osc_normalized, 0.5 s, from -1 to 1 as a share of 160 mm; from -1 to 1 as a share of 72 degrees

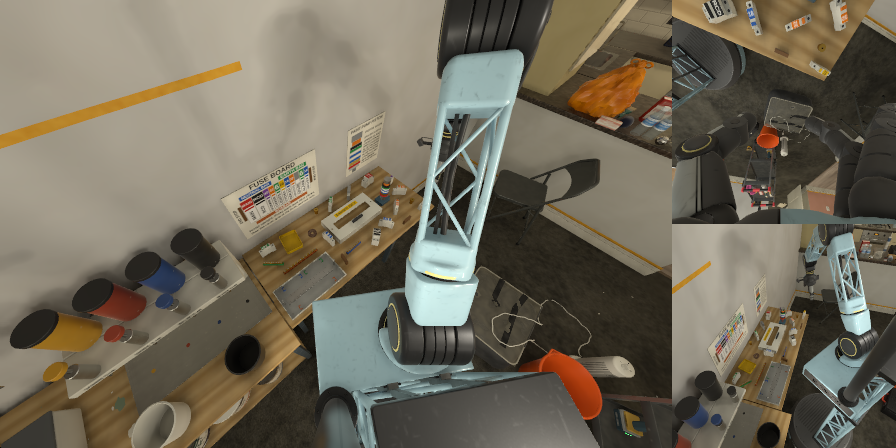R 624 -326 365, -10 -15 -98, 78 -62 1, 66, tips 0 -50 176, 30 121 160, 0 39 177, -30 121 160. Camera 10 193 1027, 55 -8 -83, -15 -99 0

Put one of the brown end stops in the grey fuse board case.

[0.087, 0.170, -0.119, -0.018, 0.014, -0.223, 0.04, 0.000, 0.020, 0.001, 0.000, 0.000, 0.000, 0.000, 0.000, 0.000, 0.000, 0.000, 0.000]
